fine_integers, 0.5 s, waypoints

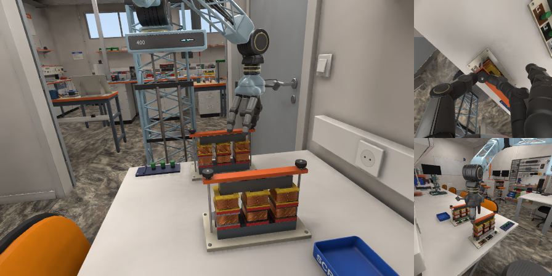R 455 356 196, 2 -2 -100, 74 -67 2, 17, tips 0 -22 175, 30 99 175, 0 18 177, -30 99 174. Camera 1231 133 430, -94 7 -34, 9 99 -6
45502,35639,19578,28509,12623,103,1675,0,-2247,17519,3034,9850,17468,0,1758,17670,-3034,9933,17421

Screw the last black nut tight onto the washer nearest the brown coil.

45553,35704,19563,31111,-75,-8,151,0,-24,16603,3034,9450,17667,0,-1242,16270,-3034,9521,17619
